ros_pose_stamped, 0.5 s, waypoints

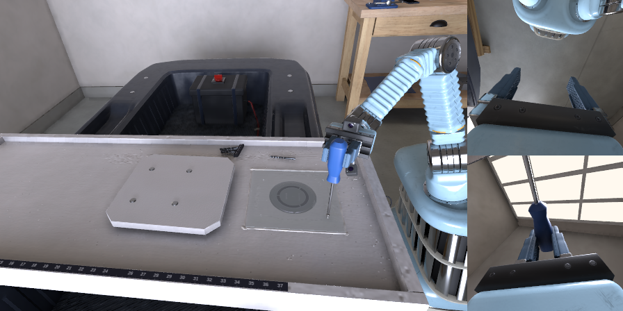R 450 -644 952, 89 -41 20, 41 91 0, 28. L 311 -31 962, 0 0 -100, 0 100 0, 94. Camera 925 -758 1298, -80 -14 -59, -13 99 -7
right_pose: {position: {x: 0.4502, y: -0.6442, z: 0.9522}, orientation: {x: 0.135, y: 0.616, z: -0.164, w: 0.758}}
right_gripper: {position: 0.0284}
left_pose: {position: {x: 0.3105, y: -0.0309, z: 0.9615}, orientation: {x: 0.000, y: -1.000, z: 0.000, w: 0.001}}
left_gripper: {position: 0.0940}

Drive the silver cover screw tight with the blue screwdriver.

right_pose: {position: {x: 0.4505, y: -0.6448, z: 0.9454}, orientation: {x: 0.260, y: 0.583, z: -0.318, w: 0.701}}
right_gripper: {position: 0.0000}
left_pose: {position: {x: 0.3109, y: -0.0313, z: 0.9615}, orientation: {x: 0.000, y: -1.000, z: 0.000, w: 0.000}}
